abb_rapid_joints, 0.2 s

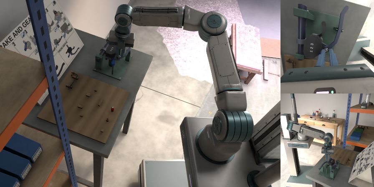R joints 88 68 75 83 -66 78 -96, 445 -450 960, 1 0 -100, -100 8 -1, 12. Torso joints 555. Base. Camera 512 424 1861, -14 -58 -80, -99 4 14
MoveAbsJ [88.0,68.1,74.9,83.4,-66.2,78.3,-95.6], vmax, fine, tool0;
g_MoveTo 11.8;
Set_torso [555.2];
Set_base [0.0,0.0,0.0];

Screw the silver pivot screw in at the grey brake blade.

MoveAbsJ [88.3,70.9,77.9,83.3,-69.8,80.6,-125.7], vmax, fine, tool0;
